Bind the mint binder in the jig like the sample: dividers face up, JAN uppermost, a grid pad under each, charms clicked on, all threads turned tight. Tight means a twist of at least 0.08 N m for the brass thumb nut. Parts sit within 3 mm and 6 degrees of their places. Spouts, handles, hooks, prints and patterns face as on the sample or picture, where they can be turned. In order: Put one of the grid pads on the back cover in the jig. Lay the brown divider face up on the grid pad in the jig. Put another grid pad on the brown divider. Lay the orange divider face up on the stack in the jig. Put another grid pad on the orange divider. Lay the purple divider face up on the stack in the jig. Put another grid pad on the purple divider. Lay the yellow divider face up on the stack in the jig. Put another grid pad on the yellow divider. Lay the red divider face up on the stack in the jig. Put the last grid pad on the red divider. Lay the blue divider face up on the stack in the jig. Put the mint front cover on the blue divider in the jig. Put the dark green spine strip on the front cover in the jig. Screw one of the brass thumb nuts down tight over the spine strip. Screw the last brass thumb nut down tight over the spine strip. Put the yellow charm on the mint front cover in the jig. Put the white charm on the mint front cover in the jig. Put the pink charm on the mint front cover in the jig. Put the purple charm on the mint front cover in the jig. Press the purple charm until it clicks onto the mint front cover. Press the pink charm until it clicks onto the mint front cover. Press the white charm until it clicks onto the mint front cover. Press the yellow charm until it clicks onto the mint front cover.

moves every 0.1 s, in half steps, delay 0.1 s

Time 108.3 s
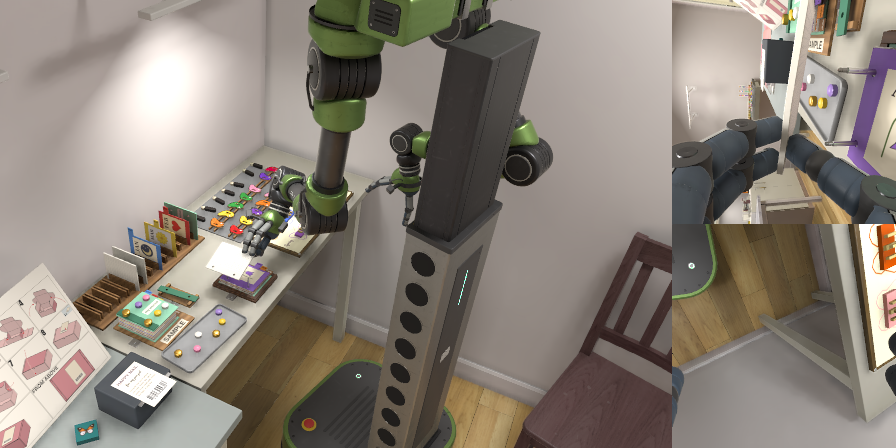C536 R560759638468591526429459557126t500425646i512574647m488574647e631682582 L467766581457514411506599513000t500509645i512493647m488492647e508704554

L533534516487498506500
L515526504
hold
hold
hold
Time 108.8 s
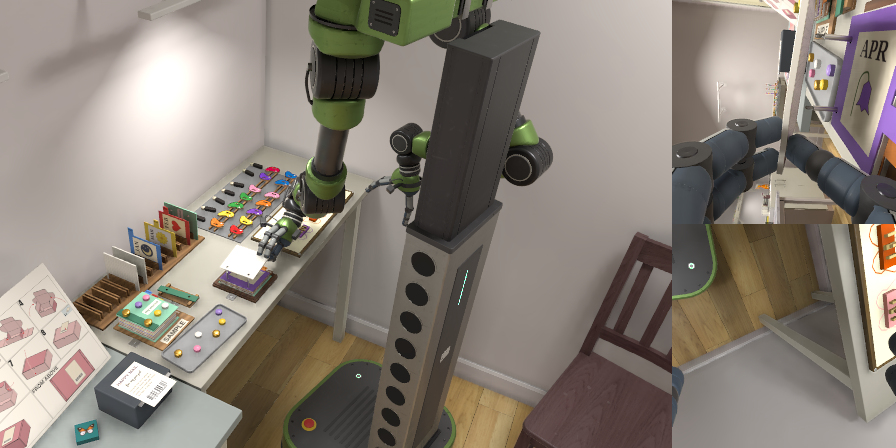C536 R560759638468591525429459557126t500425646i512574647m488574647e631682582 L473771584457505410502600504000t500509645i512493647m488492647e508702563

hold
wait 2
L499500498
L499502498
hold
hold
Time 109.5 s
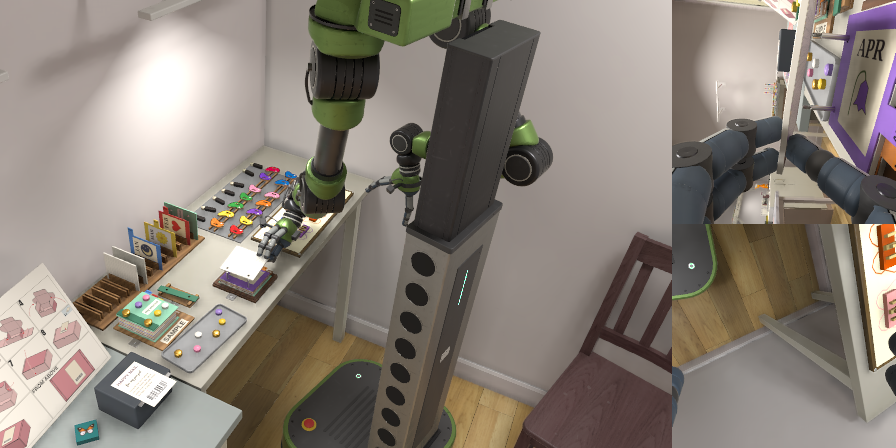C536 R560759638468591526429459557126t500425646i512574647m488574647e631682582 L473771584457505410502600505000t500509645i512493647m488492647e508702563

hold
L500504500496500505500
L500510500494500509500
L498514501492500510500
L500516500
L500516500
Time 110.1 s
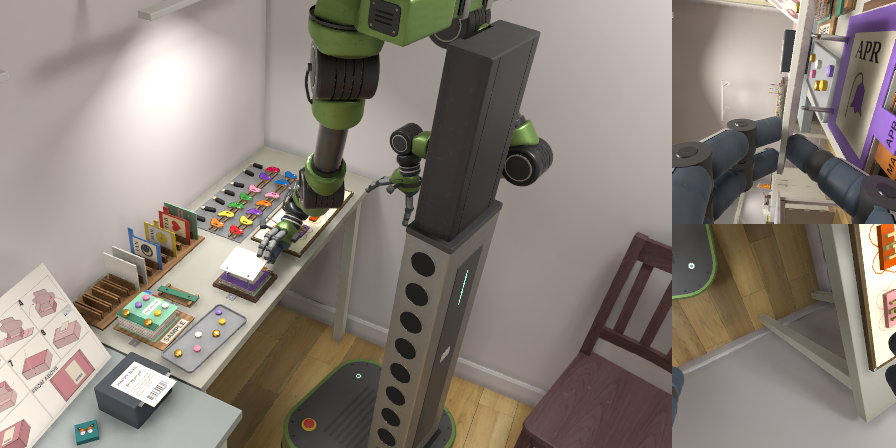C536 R560759638468591526429459557126t500425646i512574647m488574647e631682582 L473772584457501410499600502000t500509645i512493647m488492647e507701567

L501516497503500501500
L501514497508500497500t500492497m500508497
L501510497511500495500
L499506498509500496500
hold
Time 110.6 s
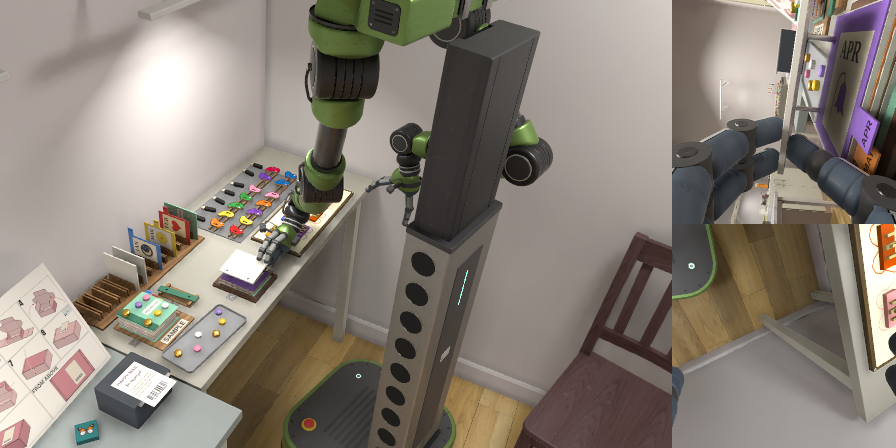C536 R560759638468591525429459557126t500425646i512574647m488574647e631682582 L473775584457503410499600504000t500509645i512493647m488492647e507700569

L499500498
hold
hold
hold
L501500497506500498500t500496498i500504498m500504498
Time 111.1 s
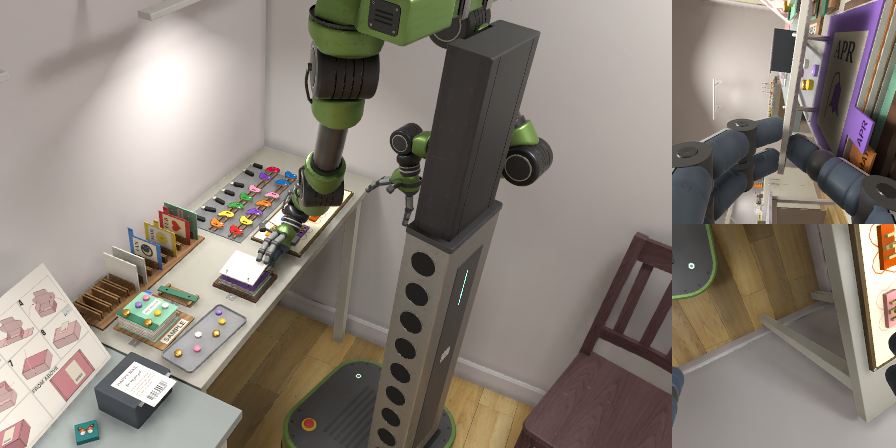C536 R560759638468591525429459557126t500425646i512574647m488574647e631682582 L473776584457505410500600506000t500509645i512493647m488492647e507701567

L499500496513500494500t500501500i500501500m500501500
L498502494525500487500t500502500i500498500m500498500
L497502492534500482500t500502500i500497500m500497500
L497500492540502480500t500503500i500496500m500496500
L497500492541502479500t500504500i500495500m500495500
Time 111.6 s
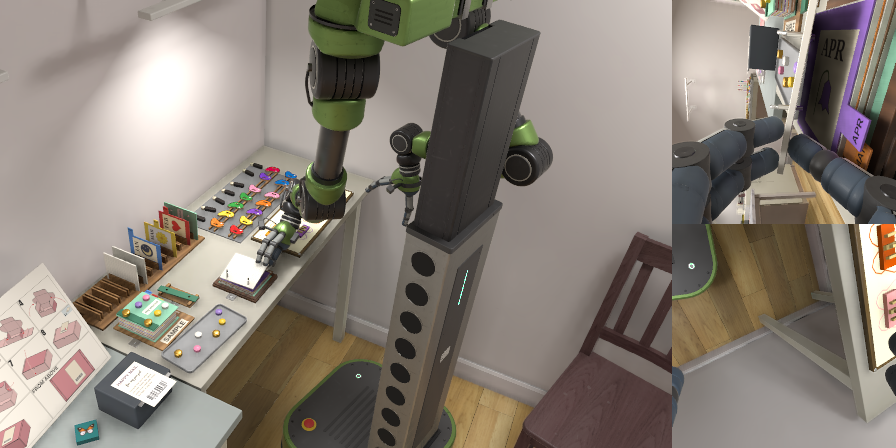C536 R560759638468591525429459557126t500425646i512574647m488574647e631682582 L472777583458521412507598520004t500511646i512491647m488490647e508704558

L496500491543502478500
L497500492543502478500i500497500m500498500
L499500496543502478500
L501500502543500478500
L505494511543500478500
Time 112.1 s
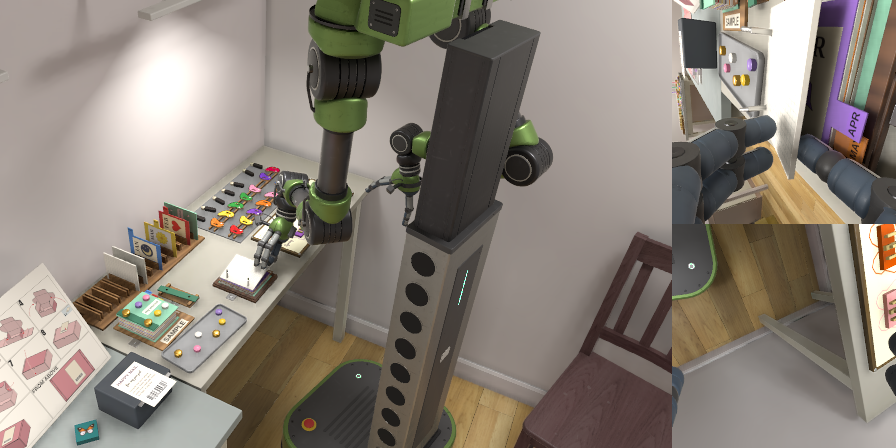C536 R560759638468591526429459557126t500425646i512574647m488574647e631682582 L472778582463553424523585548012t500515646i512486647m488486647e511706540

L507486517544500479500
L499464516545500481500
L482446513544500482500
L444444514539500483500
L408454518535500483500
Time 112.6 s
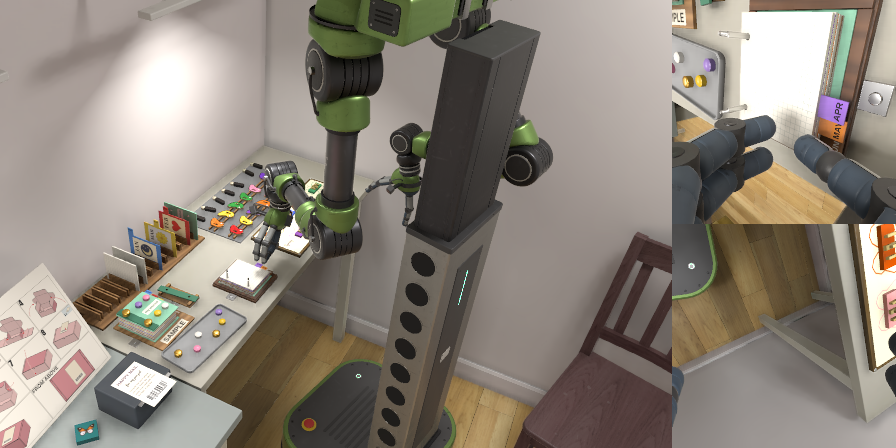C536 R560759638468591526429459557126t500425646i512574647m488574647e631682582 L470771586475581447534559573012t500515646i512486647m488486647e517706527

L378466521531500486500
L363472524528500488500
L359476524528500488500
L359476524526500489500
L359476522528500488500
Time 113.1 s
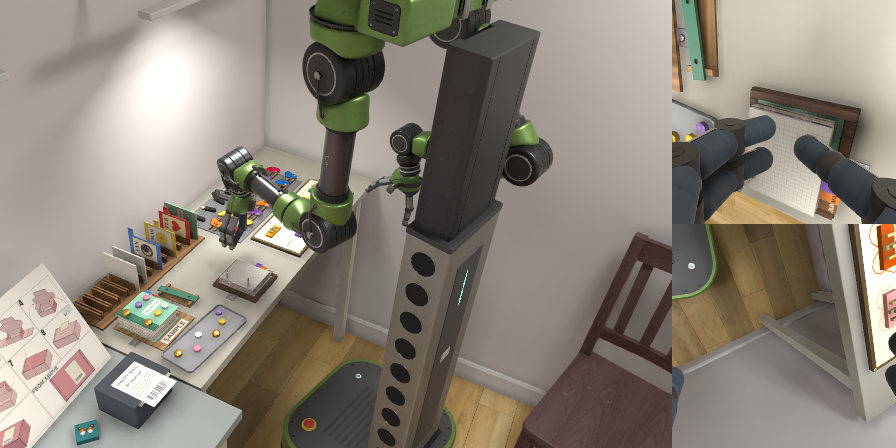C536 R560759638468591526429459557126t500425646i512574647m488574647e631682582 L444766592484592465539539583012t500515646i512486647m488486647e509706538

L361476521528500488500
L361476521528500488500
L365476523526500489500
L376478520525500490500
L393482518522500492500
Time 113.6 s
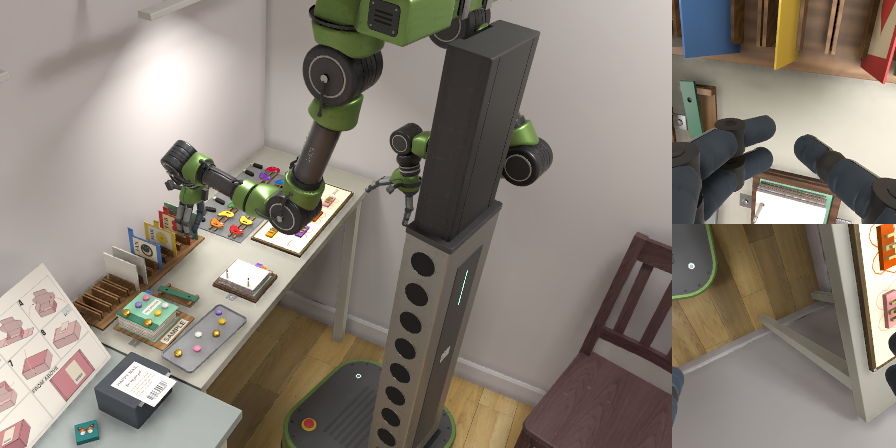C536 R560759638468591526429459557126t500425646i512574647m488574647e631682582 L416762598493598483542518589012t500515646i512486647m488486647e488702549

L425496511515500494500
L453510506511500498500
L480512502
hold
L500502500
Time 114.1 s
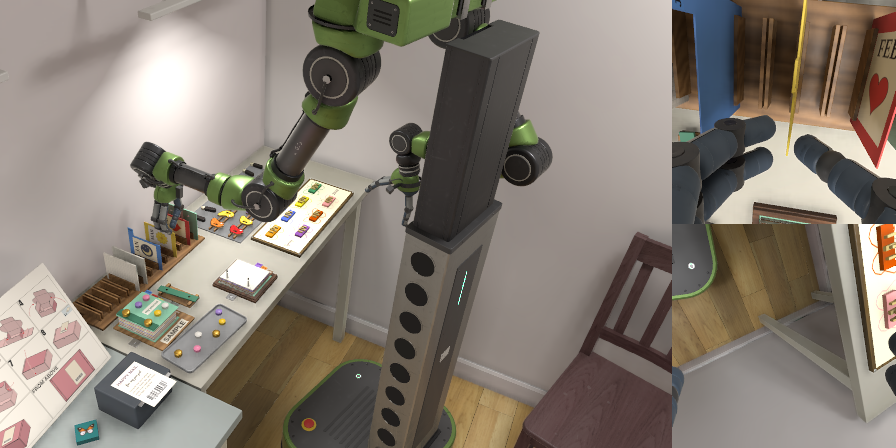C536 R560759638468591526429459557126t500425646i512574647m488574647e631682582 L406762599496599490542511590012t500515646i512486647m488486647e478698551

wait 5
L503498501
hold
hold
hold
L503508501
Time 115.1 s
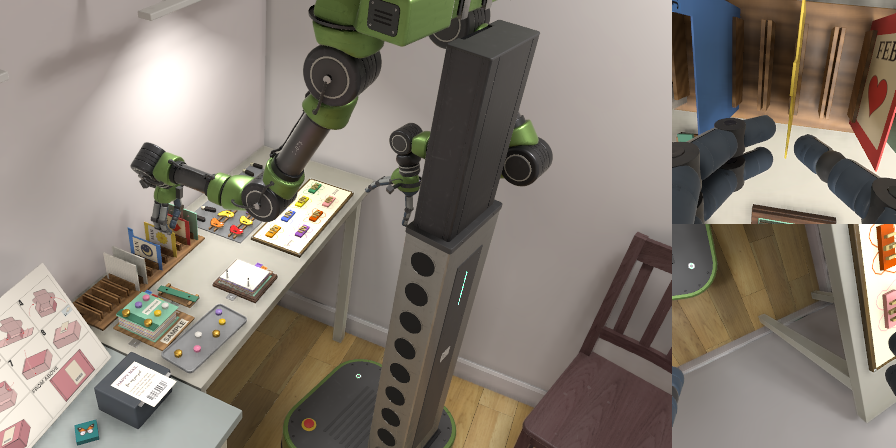C536 R560759638468591526429459557126t500425646i512574647m488574647e631682582 L406763600495599490542511590012t500515646i512486647m488486647e478698552

L504520499
L504526499
L502526499
L502518499
hold
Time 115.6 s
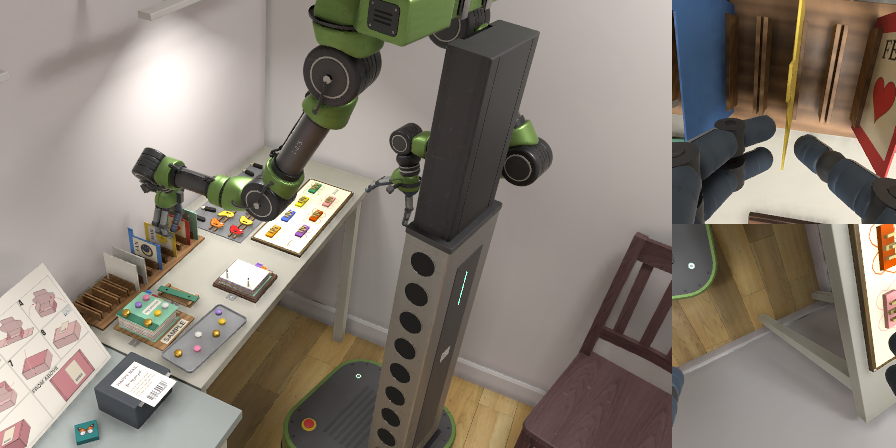C536 R560759638468591526429459557126t500425646i512574647m488574647e631682582 L406767600496599490542511590012t500515646i512486647m488486647e478698552

hold
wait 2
L502500499t500495500i500505500m500506500
L500502500
Lt500495500i500505500
L500502500t500494500i500505500m500506500
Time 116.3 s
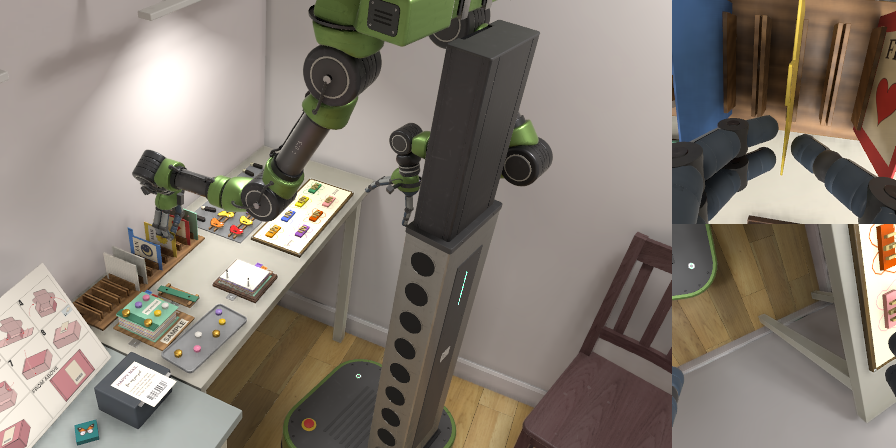C536 R560759638468591526429459557126t500425646i512574647m488574647e631682582 L406768600495599490542511590004t500511646i512490647m488490647e478698552

Lt500495500i500505500m500505500
Lt500498499i500502499m500502499
L503496501t500496497i500504498m500504497
L502492499t500492495i500506496m500506496
L502478499t500491496i500506497m500507497
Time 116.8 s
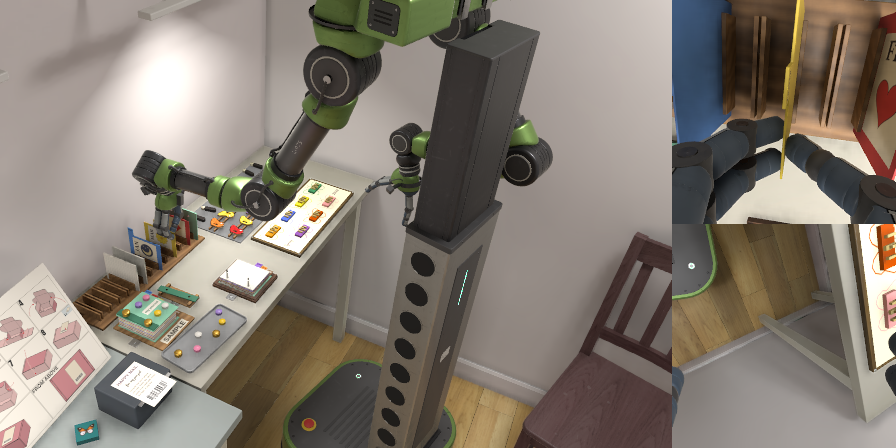C536 R560759638468591526429459557126t500425646i512574647m488574647e631682582 L406768600495599490542511590000t500508645i512493646m488493646e477698552

L504460499498500501500
L517440496494500502500
L534428496487500506500t500493497
L562438491475500510500
L588454490467500516500
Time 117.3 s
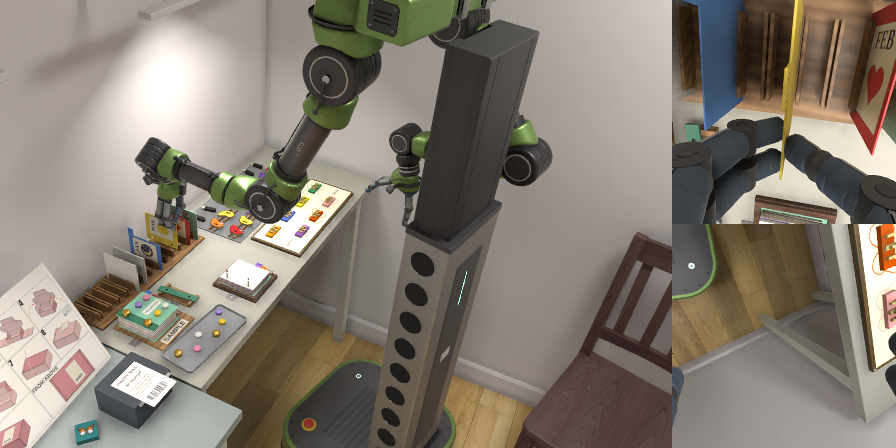C536 R560759638468591526429459557126t500425646i512574647m488574647e631682582 L408758599493599486542515589000t500508645i512493646m488494646e480699551

L605474486459500518500
L609482485458500520500
L606490485456500521500
L602498483456500521500
L597506482456500521500
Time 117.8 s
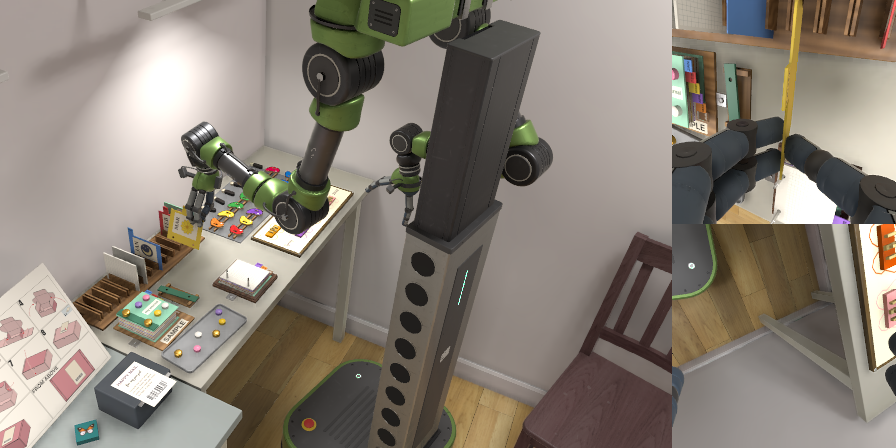C536 R560759638468591526429459557126t500425646i512574647m488574647e631682582 L431754596479588457538548579000t500508645i512493646m488494646e499705548

L591510481456500521500
L586516480456500521500
L583520476455500519500
L581524476455500519500
L581528476458498520500
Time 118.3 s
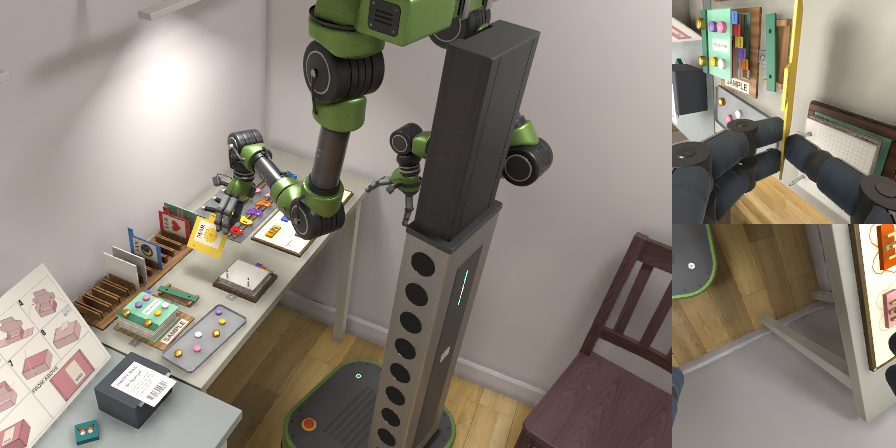C536 R560759638468591526429459557126t500425646i512574647m488574647e631682582 L447756591468568434530573562000t500508645i512493646m488494646e506706545

L577528478458500520500
L576528477458500520500
L576528477456500521500
L573528476458500520500
L567528478462500519500
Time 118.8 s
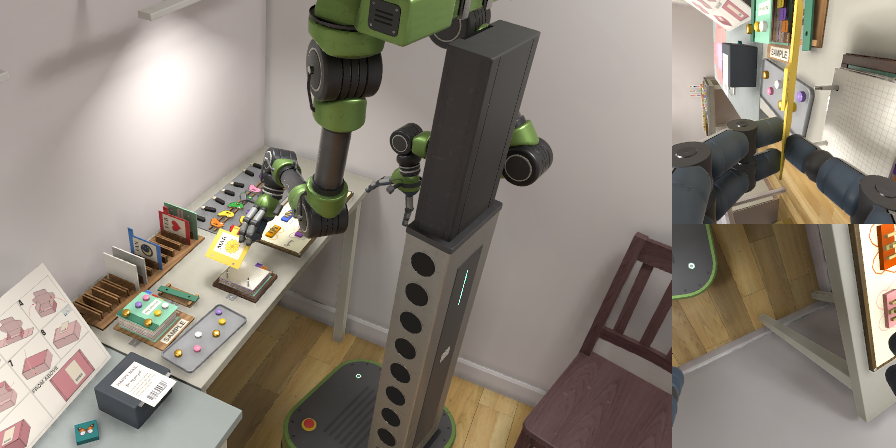C536 R560759638468591526429459557126t500425646i512574647m488574647e631682582 L462761586460540417517592536000t500508645i512493646m488494646e509706545

L558530479467500516500
L543534485476500511500
L525534490
L512526496494498502500
L505514497
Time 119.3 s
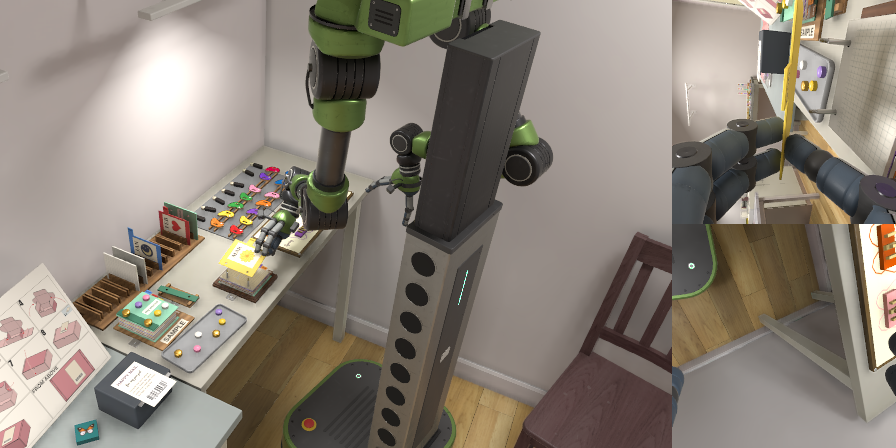C536 R560759638468591526429459557126t500425646i512574647m488574647e631682582 L472768582457519412508598517000t500508645i512493646m488494646e509705551

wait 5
L499500498
hold
hold
L497510499
L497520499
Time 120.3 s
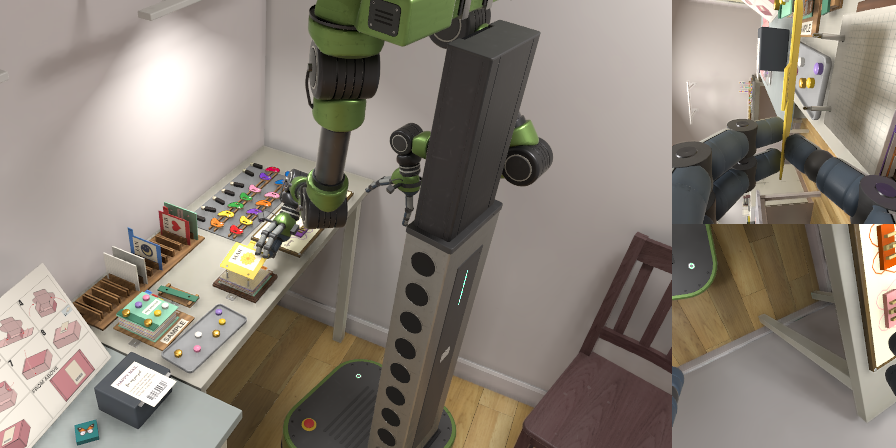C536 R560759638468591526429459557126t500425646i512574647m488574647e631682582 L472768582458519411508598517000t500508645i512493646m488494646e509705552

L497526499
L500528500502500499500
L501530497505500497500
L501530497509500496500
L501522497
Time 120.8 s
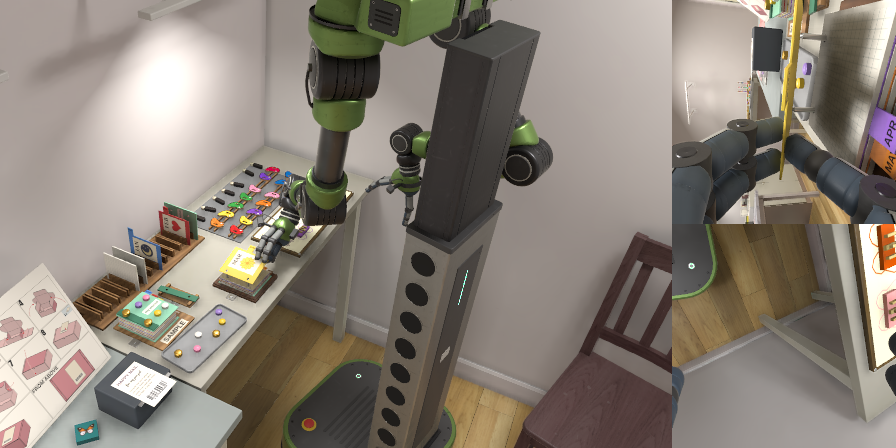C536 R560759638468591526429459557126t500425646i512574647m488574647e631682582 L472774582458521411509598518000t500508645i512493646m488494646e509704554

hold
hold
hold
hold
L498500497508500497500t500495498i500504499m500505498
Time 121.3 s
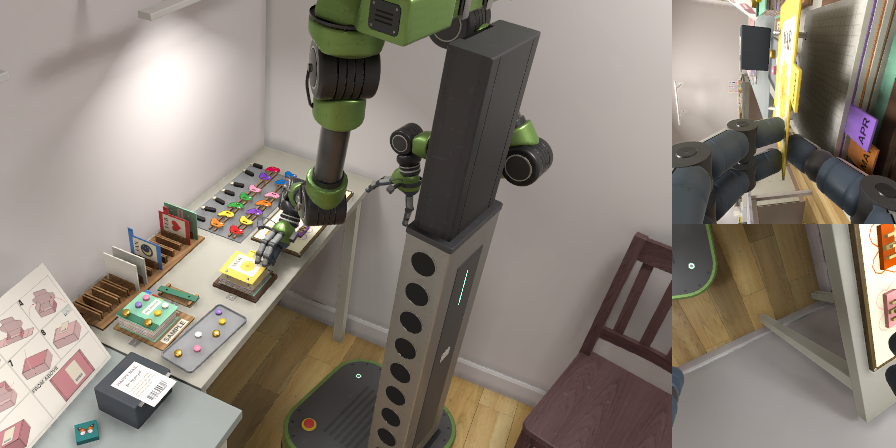C536 R560759638468591526429459557126t500425646i512574647m488574647e631682582 L472776582458523412510597521000t500508645i512493646m488494646e509705554

L497500495514500493500t500498499i500501499m500502499
L497500492525500487500t500501500i500499500m500499500
L497500492536500485500t500502500i500498500m500498500
L497498492544500482500t500503500i500496500m500496500
L498496494545500481500t500504500i500495500m500495500
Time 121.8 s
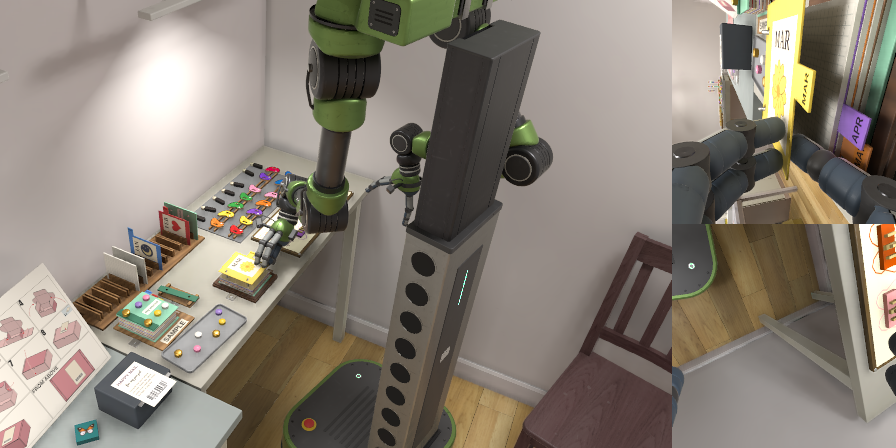C536 R560759638468591525429459557126t500425646i512574647m488574647e631682582 L471777582461539417517592535001t500510645i512492646m488492646e510706543

L502496503544500479500t500505500i500495500m500494500
L507494514544500479500t500503500
L508482519544500479500t500502500i500498501
L504466517545500481500
L478454503544500482500
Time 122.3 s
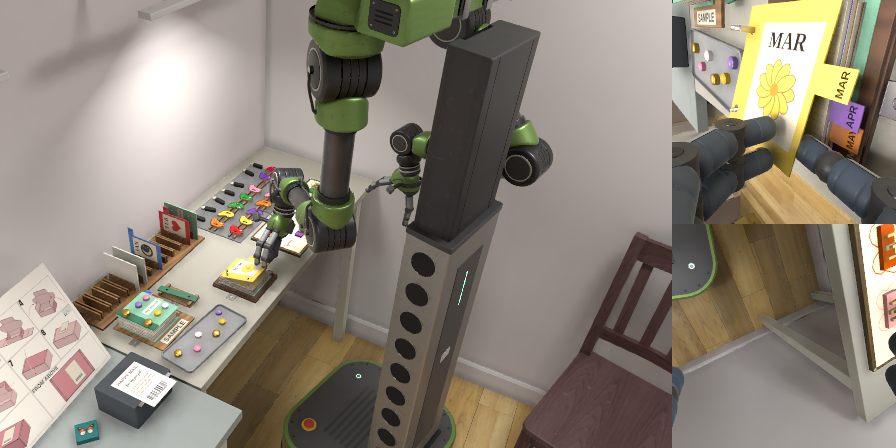C536 R560759638468591526429459557126t500425646i512574647m488574647e631682582 L472776584469568434529573562012t500515645i512486646m488486646e515706530

L446448489541500482500
L410456475535500483500
L384468466530500487500
L368478460526500489500
L361480460525500490500
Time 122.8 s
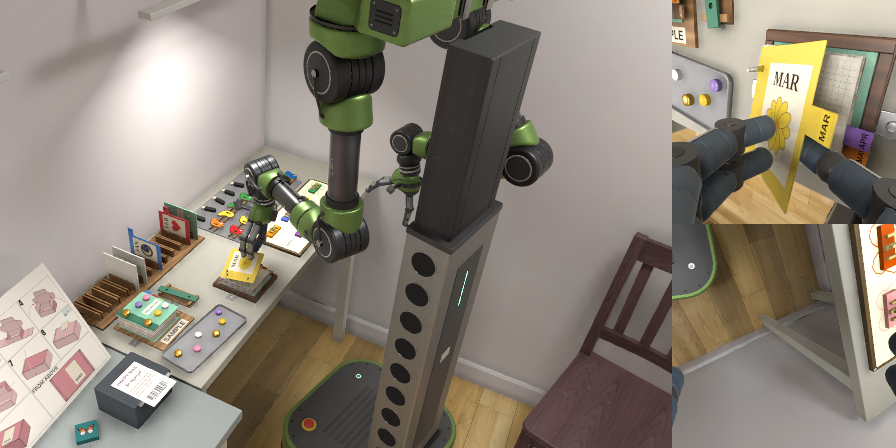C536 R560759638468591526429459557126t500425646i512574647m488574647e631682582 L461768582479586453537552577012t500515645i512486647m488486646e519706527

L360482458525500490500
L358482457525502490500
L360482456525502490500
L360482456525500490500
L360482456525500490500
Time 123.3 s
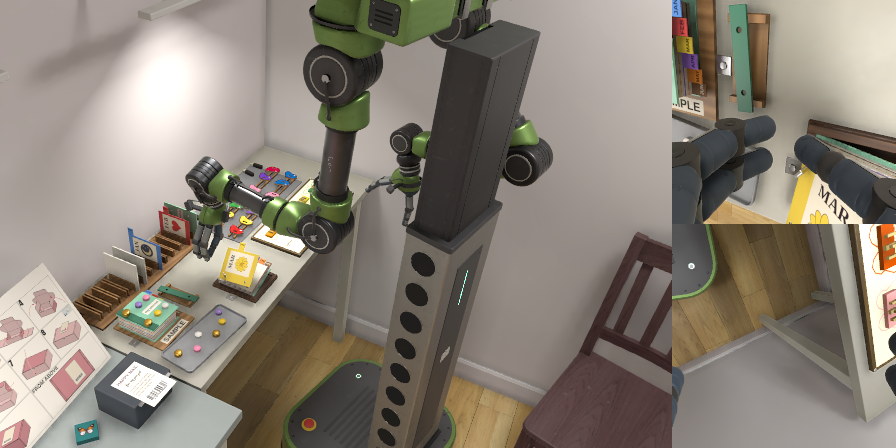C536 R560759638468591526429459557126t500425646i512574647m488574647e631682582 L432765575486594470541533585012t500515645i512486647m488486646e509706537

L360482456525500490500
L361482457525500490500
L364482458525500490500
L376482462522500490500
L394486466519500492500
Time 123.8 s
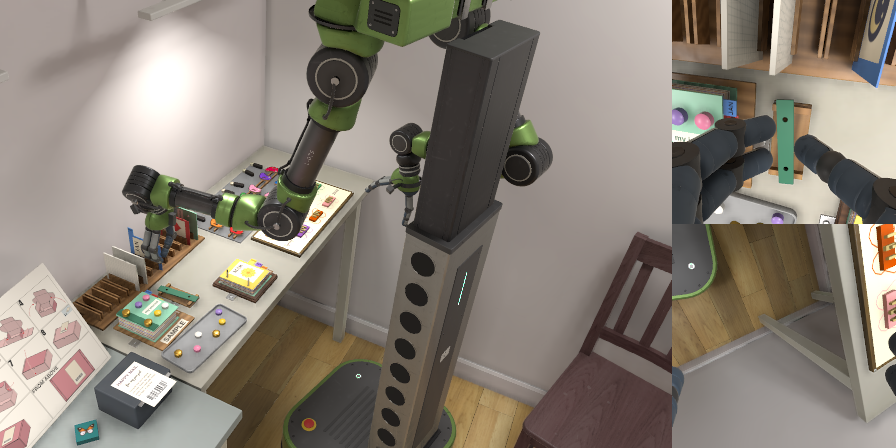C536 R560759638468591526429459557126t500425646i512574647m488574647e631682582 L404762567494599487542514589012t500515645i512486647m488486646e484702541

L425500476514500495500
L453512484509500496500
L477514491
hold
hold
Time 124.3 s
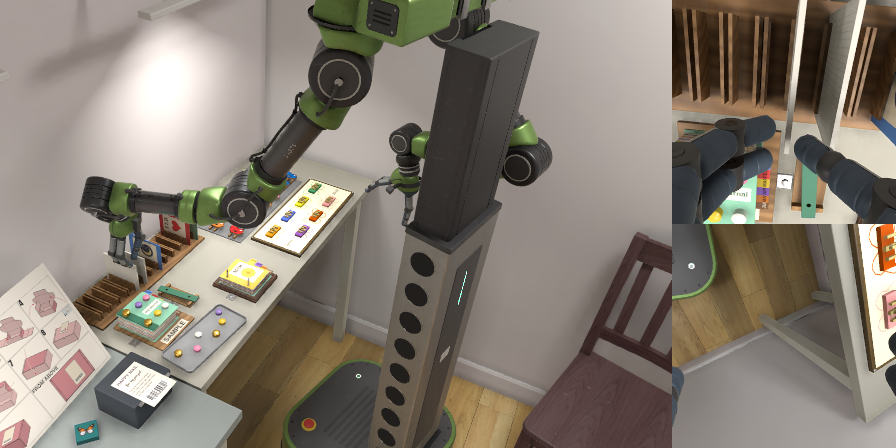C536 R560759638468591526429459557126t500425646i512574647m488574647e631682582 L388762562499600497543503590012t500515645i512486647m488486646e466694540

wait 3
L503498501
L504498502
L504496502
hold
hold
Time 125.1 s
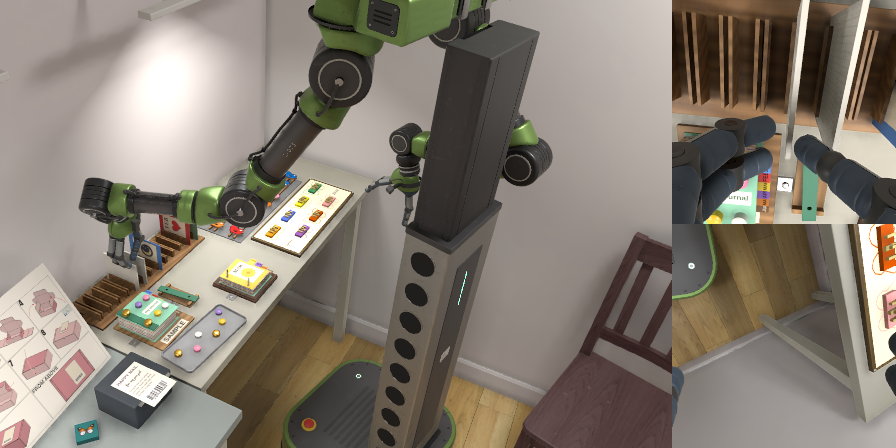C536 R560759638468591526429459557126t500425646i512574647m488574647e631682582 L388763563499600497543503590012t500515645i512486647m488486646e466694540

hold
L503508501
L504516499
L503522501
L503520501
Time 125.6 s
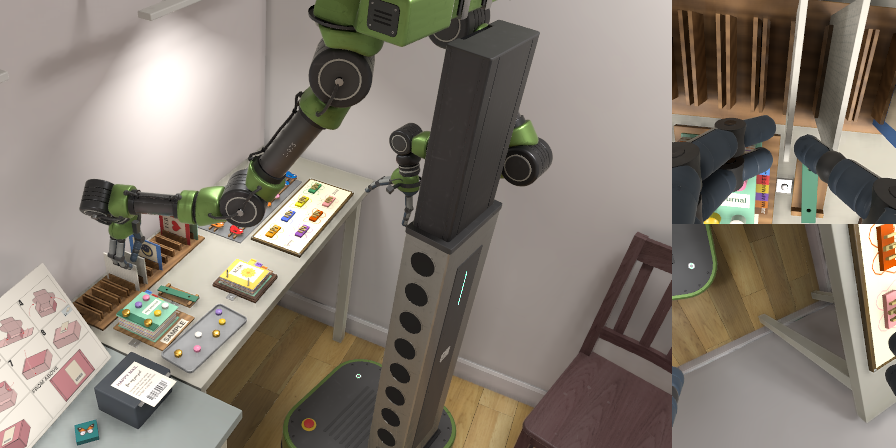C536 R560759638468591526429459557126t500425646i512574647m488574647e631682582 L388765563499600497543503590012t500515645i512486647m488486646e466694540

hold
L503506501
hold
hold
hold
L503500501497500502500t500496500i500505500m500504500
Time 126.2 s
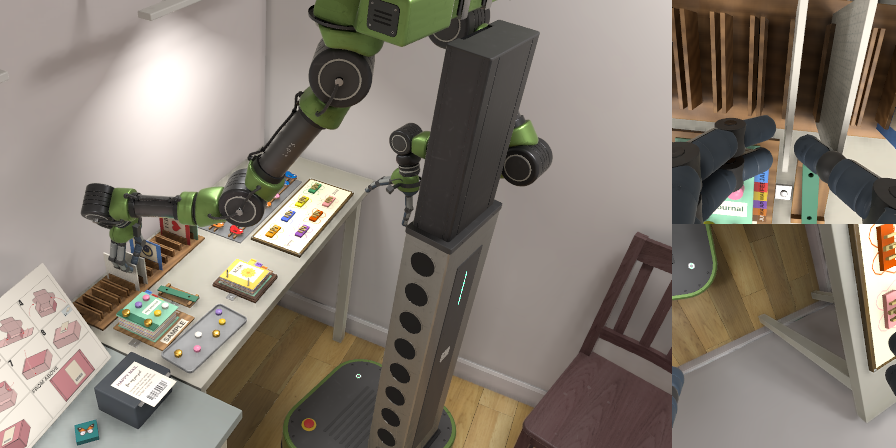C536 R560759638468591526429459557126t500425646i512574647m488574647e631682582 L388767563499600497543503590012t500515645i512486647m488486646e465694540

L504502502493500505500t500495500
L502502503492500506500i500505500m500504500
L502500503489500505500t500495500i500506500m500505500
L504500502t500495500i500506500m500505500
Lt500499500i500501499m500505500
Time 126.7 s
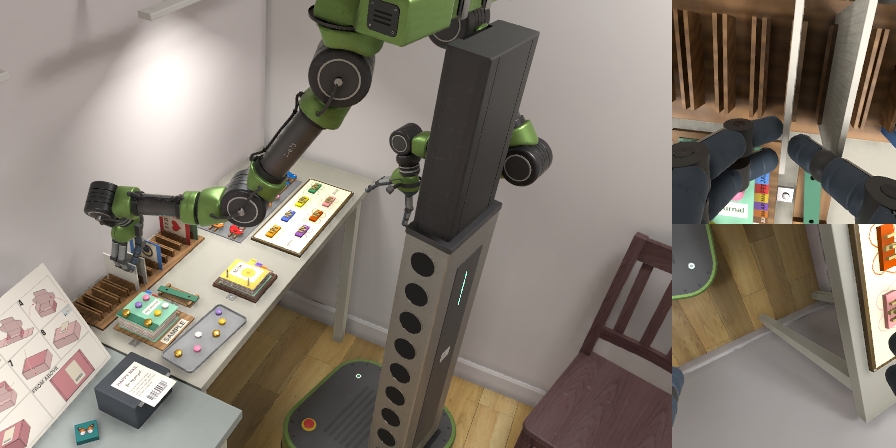C536 R560759638468591526429459557126t500425646i512574647m488574647e631682582 L388767563496600492543509590002t500510646i512492647m488491647e467695541

L503498501t500498499i500503498m500501499
L503494501t500495497i500505497m500503498
L503478501t500491496i500508497m500505497
L504458499t500490495i500508497m500506497
L513434498495500503500t500491496
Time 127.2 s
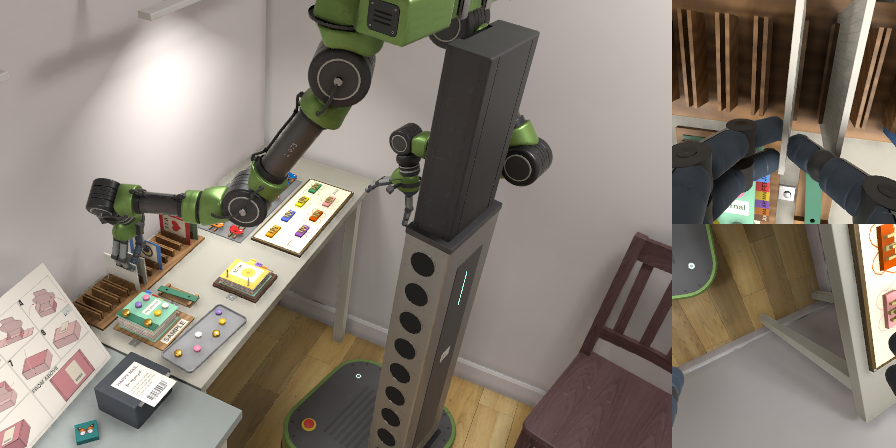C536 R560759638468591526429459557126t500425646i512574647m488574647e631682582 L388766563496599491543510590000t500509645i512492647m488492646e468695541

L528420498489500505500
L557430495478500510500i500508497
L586450491469498514500m500506498
L607470489461498517500
L614480489456500521500
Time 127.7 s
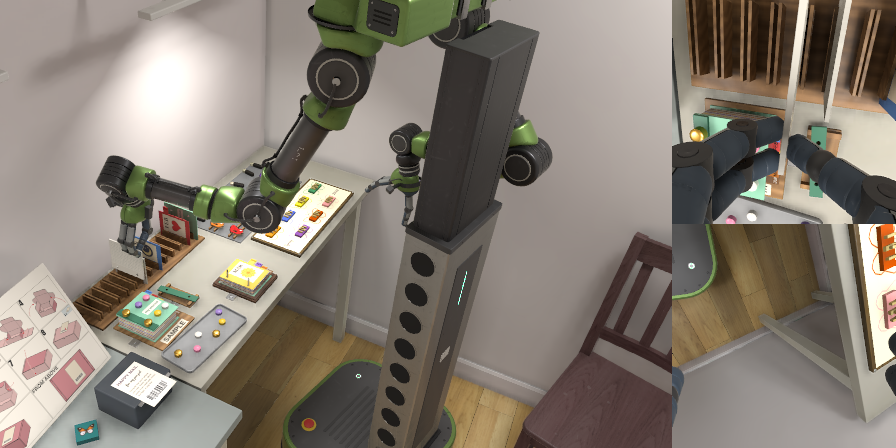C536 R560759638469591526429459557126t500425646i512574647m488574647e631682582 L397753562490597478541524588000t500509645i512493647m488492646e483702541

L614490496455500519500
L612498503455500519500
L608506513455500519500
L605512522454500522500
L602520532454500522500
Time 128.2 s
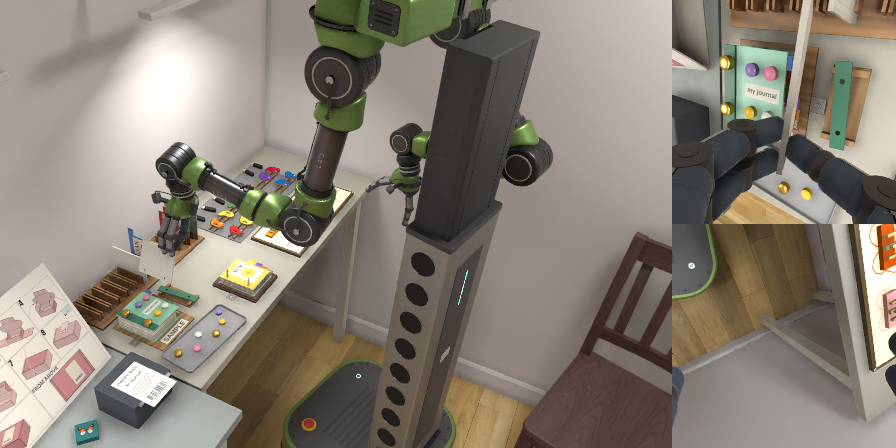C536 R560759638468591526429459557126t500425646i512574647m488574647e631682582 L420752562477583449536556575000t500509645i512493647m488492646e505706539

L601526537456500521500
L600530543456500521500
L599532546456500521500
L598532547456500521500
L598534547456500521500
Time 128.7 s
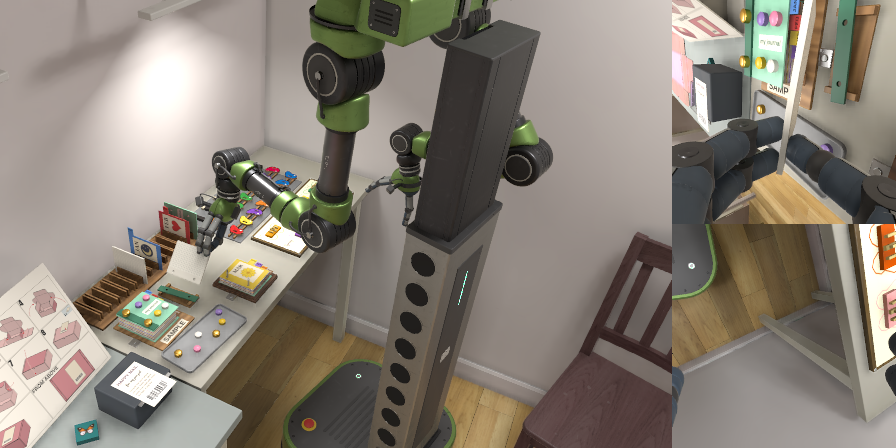C536 R560759638468591526429459557126t500425646i512574647m488574647e631682582 L440757569465558426525581553000t500509645i512493647m488492646e512707536

L598534547456500521500
L596534548458500520500
L597534545458500520500
L594532545458500520500
L586532540461500517500t500492497m500507497
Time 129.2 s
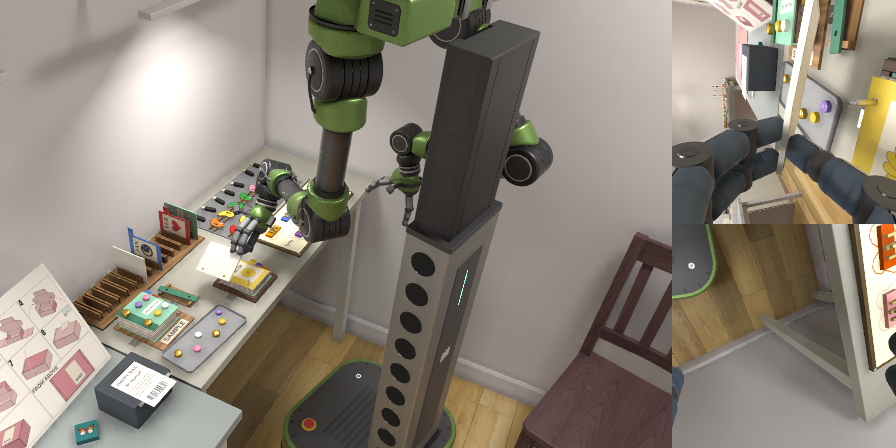C536 R560759638468591526429459557126t500425646i512574647m488574647e631682582 L460763578459527413512596524000t500509645i512493647m488492646e509706547

L574532534467500516500
L552534522478498510500
L532534512487498506500
L515526504
hold
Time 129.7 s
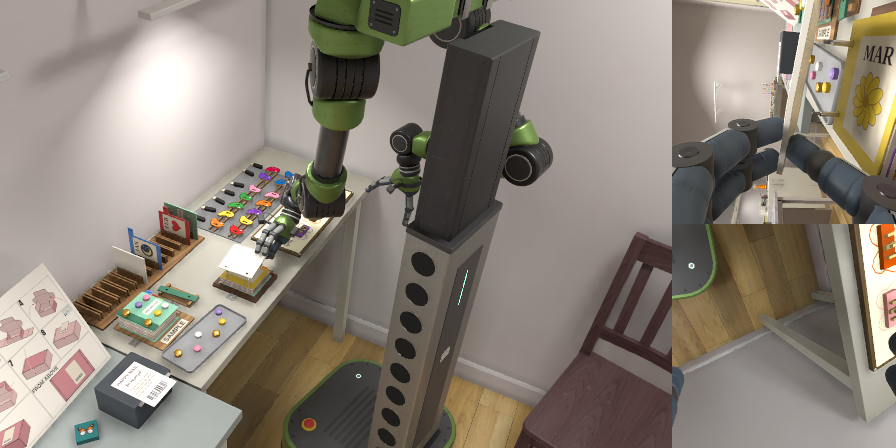C536 R560759638468591525429459557126t500425646i512574647m488574647e631682582 L472770584457505410502600505000t500509645i512493647m488492646e508702562

L501506497500500500500
hold
hold
hold
L500502500498500504500
L500506500497500509500
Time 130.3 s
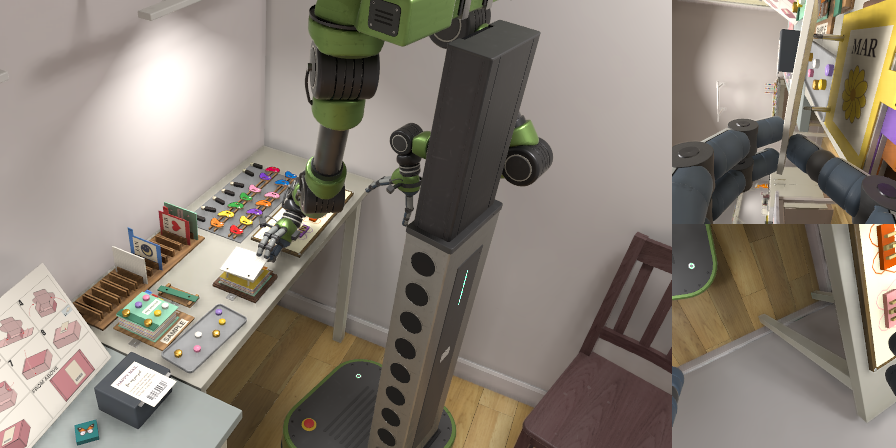C536 R560759638468591526429459557126t500425646i512574647m488574647e631682582 L473771584457505410502600505000t500509645i512493647m488492646e508702563

L501510502496500512500
L500512500496500512500
L500516500497500509500
L502516499
L502514499503502501500
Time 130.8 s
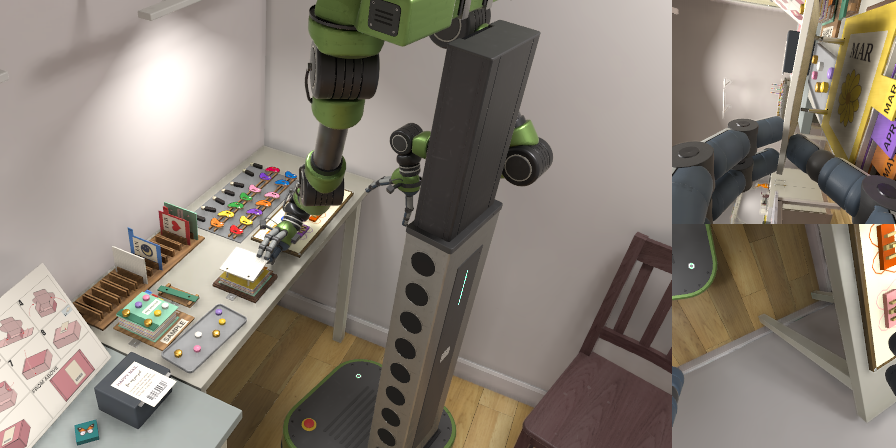C536 R560759638468591526429459557126t500425646i512574647m488574647e631682582 L473773584457500410495600502000t500509645i512493647m488492646e507700569

L502512499506500498500
L499510498509500496500
L499508498509500496500
L499504496508500497500
hold
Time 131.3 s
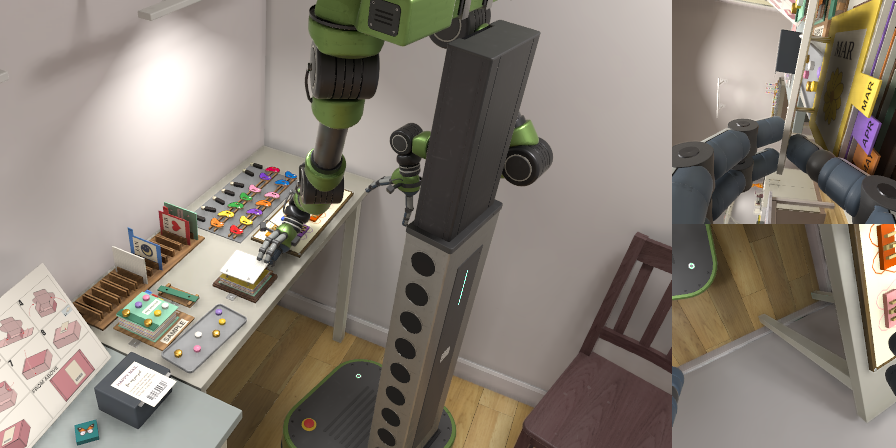C536 R560759638468591525429459557126t500425646i512574647m488574647e631682582 L473775584457503410496600506000t500509645i512493647m488492646e507700569

hold
hold
hold
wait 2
L499502498
hold
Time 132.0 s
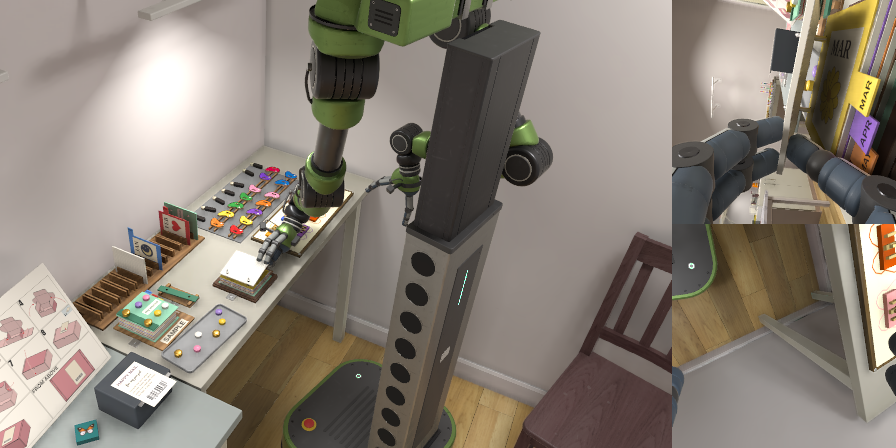C536 R560759638468591526429459557126t500425646i512574647m488574647e631682582 L473776584457505410497600507000t500509645i512493647m488492646e508701567

L499502498
hold
hold
L498500497505500497500t500494497i500505498m500506497
L499498496513500491500t500498499i500502499m500502499
L498498494524502486500t500501500i500499500m500499500
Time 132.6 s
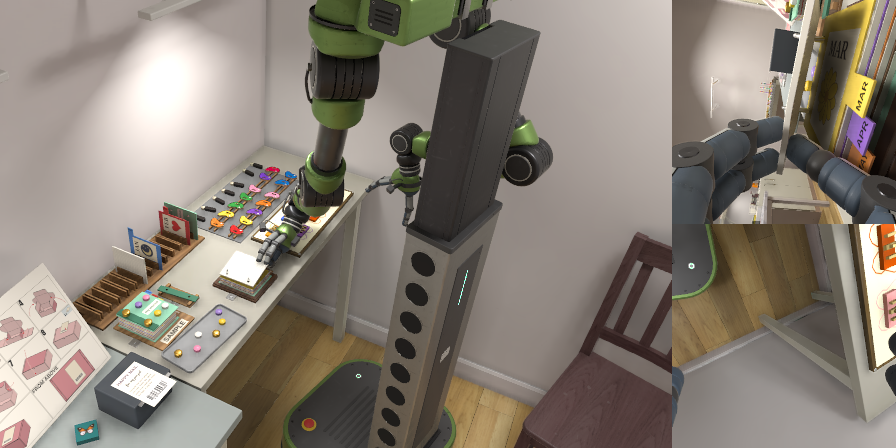C536 R560759638468591525429459557126t500425646i512574647m488574647e631682582 L472776584457506410497600508000t500509645i512493647m488492646e507701567

L497496492531502481500t500502500i500498500m500498500
L497496492538502478500t500503500i500497500m500496500
L496496491540502477500t500504500i500496500m500496500
L496496491542502476500
L495496493542502476500
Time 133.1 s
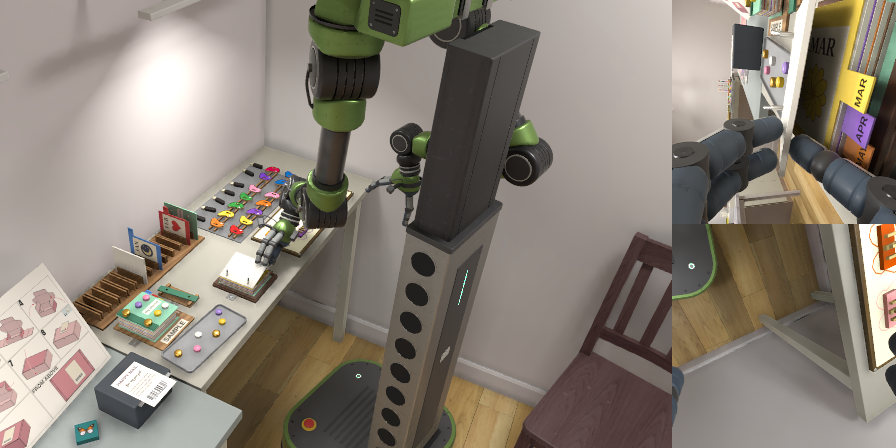C536 R560759638468591525429459557126t500425646i512574647m488574647e631682582 L472776583459531414510595529006t500512645i512490647m488488646e509705550

L498496497542502476500
L501496502542502476500
L505494511541502479500
L507488517542500480500
L503468518542500480500
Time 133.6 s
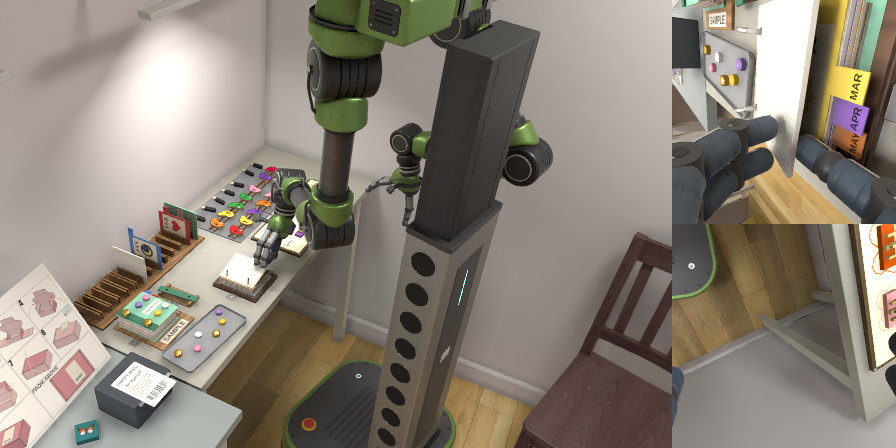C536 R560759638468591526429459557126t500425646i512574647m488574647e631682582 L472776584467564430527577557010t500515645i512488647m488487646e513707532

L489448515544500479500
L455444523542500480500i500498500
L421454533542500480500
L393466542539500483500
L378474548539500483500
